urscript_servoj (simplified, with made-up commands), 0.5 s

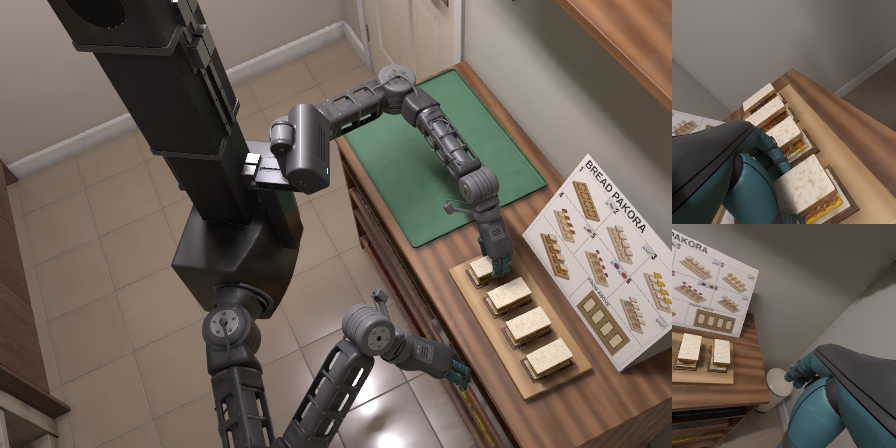R joints 91 68 -59 128 -102 95 -124, 451 -251 1134, 0 0 -100, 100 0 0, 96, tips 15 -12 123, 21 106 124, 4 106 125, -13 107 122. L joints 74 53 -83 105 82 -49 -5, 539 136 874, 0 0 -100, -57 82 0, 44, tips 15 -16 125, 24 -76 125, 6 -76 125, -10 -40 65. Torso joints 282. Base. Camera 541 -691 2404, -23 49 -84, 97 21 -14
right: servoj([1.5909, 1.1863, -1.0316, 2.2308, -1.7771, 1.6663, -2.1691])
right: rq_move(0)
right: set_thumb([0.015, -0.012, 0.123])
right: set_index([0.021, 0.106, 0.124])
right: set_middle([0.004, 0.106, 0.125])
right: set_ring([-0.013, 0.107, 0.122])
left: servoj([1.2834, 0.9214, -1.4508, 1.8336, 1.4227, -0.8637, -0.0803])
left: rq_move(137)
left: set_thumb([0.015, -0.016, 0.125])
left: set_index([0.024, -0.076, 0.125])
left: set_middle([0.006, -0.076, 0.125])
left: set_ring([-0.010, -0.040, 0.065])
set_torso([0.282])
set_base([0.000, 0.000, 0.0000])

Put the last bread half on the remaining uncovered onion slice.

left: servoj([1.2843, 0.9226, -1.4503, 1.8353, 1.4228, -0.8641, -0.0798])
left: rq_move(148)
left: set_thumb([0.016, -0.018, 0.124])
left: set_ring([-0.010, -0.040, 0.064])
